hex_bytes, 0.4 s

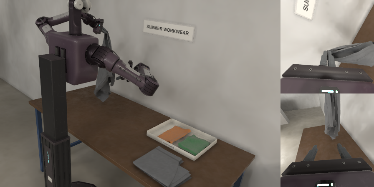R -98 570 1756, -55 46 69, 78 0 62, 69. L -259 273 2022, 59 49 64, -13 84 -53, 3. Base. Camera 1757, 3 36 93, 100 -8 0

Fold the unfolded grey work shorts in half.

9019E29E397E88075C6DC7FE7FE80A800800800F44800800800
